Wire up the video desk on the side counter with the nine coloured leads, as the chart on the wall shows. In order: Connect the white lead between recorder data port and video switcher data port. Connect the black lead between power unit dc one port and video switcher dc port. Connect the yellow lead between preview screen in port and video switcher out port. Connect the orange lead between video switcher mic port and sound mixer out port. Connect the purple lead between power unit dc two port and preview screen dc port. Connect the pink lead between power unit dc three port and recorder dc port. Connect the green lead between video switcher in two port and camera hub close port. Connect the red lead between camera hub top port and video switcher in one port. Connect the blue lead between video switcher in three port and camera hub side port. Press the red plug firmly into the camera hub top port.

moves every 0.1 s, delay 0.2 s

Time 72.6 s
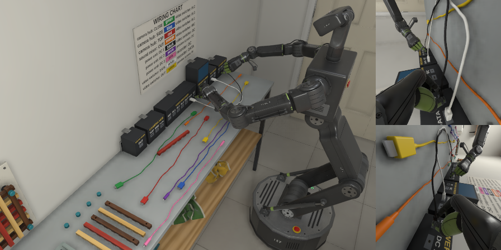C539 R554760710426557535456499410000t516537624i516558626m507546563r490543556l478542551e666712692 L510761638434558548441500419001t516465625i516444626m506455563r490457556l478458551e554718529

Lt502472488i506529486
Li505530485
Lt502472488
L499498501
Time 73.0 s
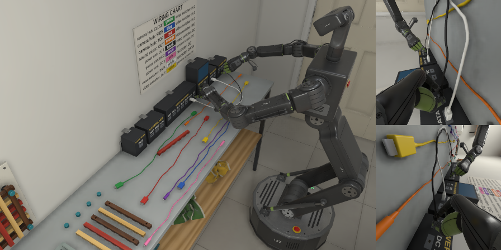C539 R554760710426557535456499410000t516537624i516557626m507546563r490543556l478542551e666712692 L510761638434558548441500419000t516464624i516444626m506455563r490457556l478458551e554718529

L498498502
R497498502 L497498502
L496498503
R496499502 L495498503
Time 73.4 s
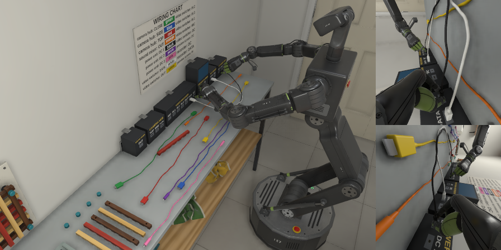C539 R554760710426557535456499410000t516537624i516557626m507546563r490543556l478542551e666712692 L510761639434558548441500419000t516465625i517444626m506455563r490457556l478458551e554718530

R495499503 L495499503
R495499503 L494499504
R494498504 L492499504
R493499504 L492498504
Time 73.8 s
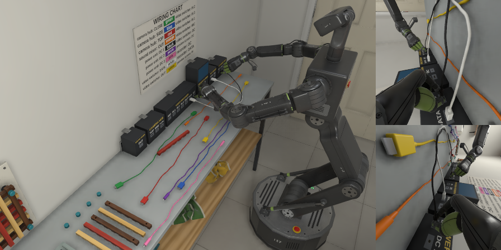C539 R553760711426557535456499410000t516537624i516557626m507546563r490543556l478542551e665712691 L509761639434558548441500419000t517465624i517444626m506455563r490457556l478458551e554718531

R493499504 L492499503t498472488
L493500503
R494499504
hold
